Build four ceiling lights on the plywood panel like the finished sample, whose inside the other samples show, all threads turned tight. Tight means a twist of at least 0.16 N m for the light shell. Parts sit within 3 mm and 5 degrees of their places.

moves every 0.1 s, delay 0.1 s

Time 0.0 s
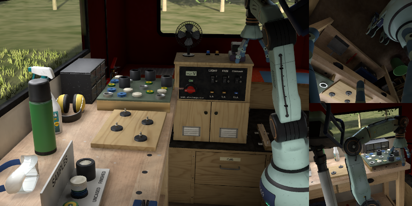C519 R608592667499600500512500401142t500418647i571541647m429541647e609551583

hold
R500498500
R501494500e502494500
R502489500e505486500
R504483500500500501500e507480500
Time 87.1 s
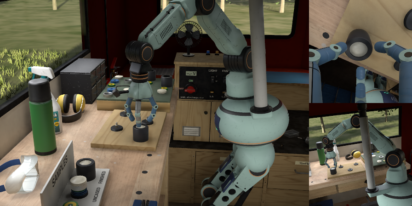C519 R486626571500600500511500599054t500465647i530518647m469518646e542526625

R486480543500491500500t500503499i497498499m503498499
R484487548500490499500t500499500i501500500m500500501
R484491549501489499500
R483493550501489500500i503502501m498501501
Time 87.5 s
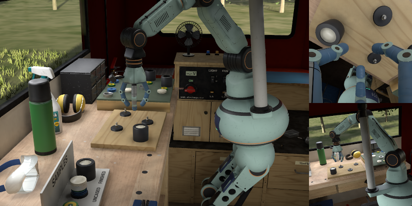C519 R480618591500600499497501600049t500467646i527516646m472516646e543520635

R483496549501490500500
R484497549501490500500
R484498550500489500500
R483498550500489500500
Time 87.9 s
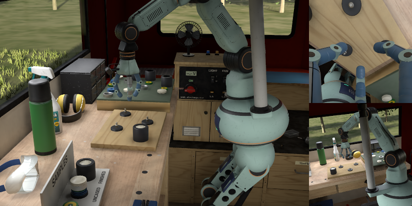C519 R473616612500600500481500598052t500466646i529517646m471517647e543516645

R484499550501490500500
R483500550501490500500
R484501549501489500500
R484501550501489500500
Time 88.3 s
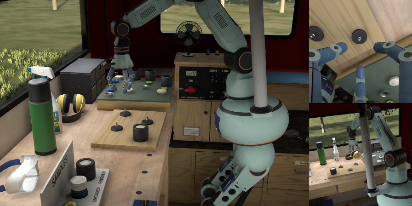C519 R465616635500600499465501594052t500466646i529517646m471517647e541516654

R483501550500490500500
R483502550500490500500
R484503549501489500500
R484504549501489500500
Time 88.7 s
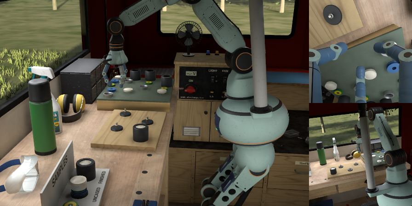C519 R458617657500600499451501587052t500466646i529517646m471517647e538518662

R483506550501490500500
R484507548501490500500
R486511544500490500500
R488514537500492501500
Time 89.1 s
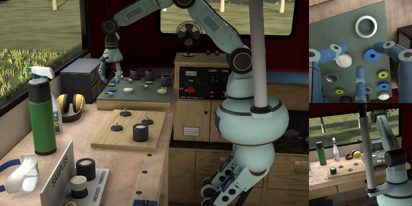C519 R452619678501600500437501578052t500466646i529517646m471517647e532523670

R491516526501495501500
R495515514501497500500
R498512505
R499508501
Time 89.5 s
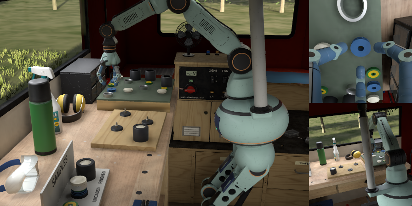C519 R448626688501600500432501573052t500466646i529517646m471517647e527529675

hold
R500501499
hold
hold
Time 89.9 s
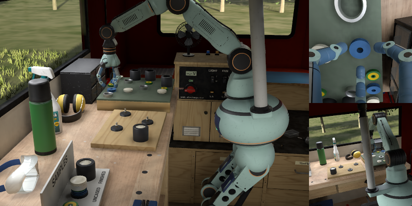C519 R448627688500600500432500573052t500466646i529517646m471517647e526530675

R501503500
R501507501
R500511501
R500513500
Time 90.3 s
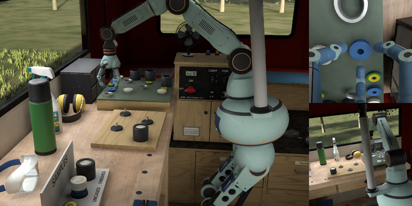C519 R449630688501600500432500573052t500466646i529517646m471517647e526530675

R500510500
R500506500
R500503500
hold
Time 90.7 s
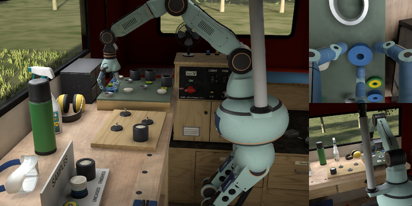C519 R449633688501600500432500573052t500466646i529517646m471517647e525532675

hold
Rt500504500i496497500m505497500
hold
Rt500504500
Rt500504500i496498500m505497500
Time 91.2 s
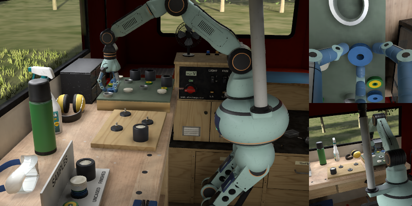C519 R449633688500600500432500573045t500469646i526515646m475515647e525532675

Rt500504500i496498500m505497500
Rt500504500i496498500m505497500
Rt500501500i499499500m502499499
R500501500t500504499i495497498m506496497
Rt500507497i490495496m510494495
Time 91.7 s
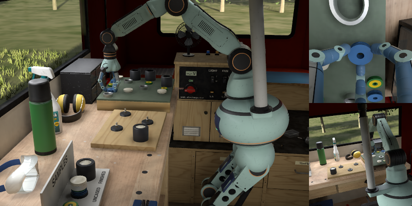C519 R449633688500600500432500573039t500472647i524514647m477513647e525532675

Rt500509496i489494495m512493494
R500498500m511493496
R500492500t500508497
R501483496
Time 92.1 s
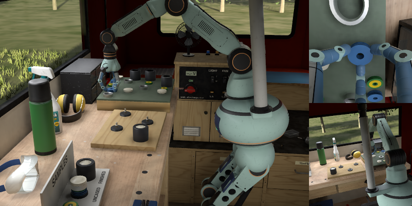C519 R449633688500600500432500573037t500473646i523513646m478513646e525532675

R502475490
R503472478
R505474464
R507480454
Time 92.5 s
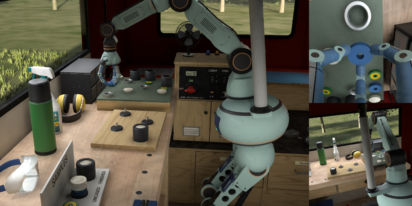C519 R450622681500600500432500573037t500473646i523514646m478513647e528527673

R508486449
R508491448
R508494448
R508496447i491493496m511493495
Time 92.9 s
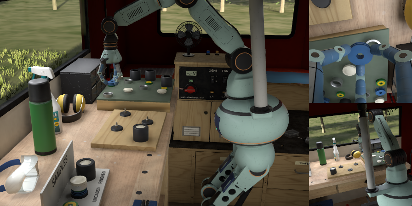C519 R453617659500600501432500573037t500473646i523514646m478513647e533522664

R508498447
R508499448
R508501448
R508502448499500501500
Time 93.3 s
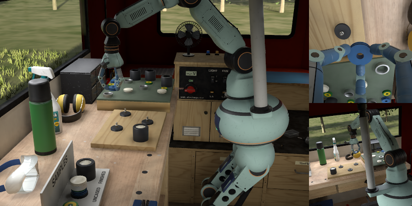C519 R456616635501600501432500573037t500472646i523513646m478513646e534522655

R508503447
R508505447
R508508448
R507512450
